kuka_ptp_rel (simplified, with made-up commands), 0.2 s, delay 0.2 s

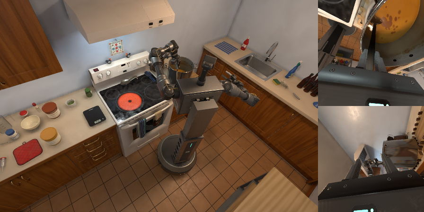R joints -38 61 21 94 15 59 -21, 418 -533 1174, 70 64 32, 29 16 -95, 60. L joints 110 11 -97 81 -71 35 29, 536 6 1229, -15 -36 -92, 67 -73 17, 21. Torso joints 866. Base. Camera -791 603 2302, 60 -20 -78, -22 -97 7

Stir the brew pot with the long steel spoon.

R: PTP_REL {A1 -0.11, A2 -0.03, A3 0.09, A4 0.06, A5 0.03, A6 0.01, A7 0.00}
L: PTP_REL {A1 -2.80, A2 -0.65, A3 1.00, A4 -1.18, A5 5.03, A6 -3.55, A7 -2.93}
L: GRIP(0.0)
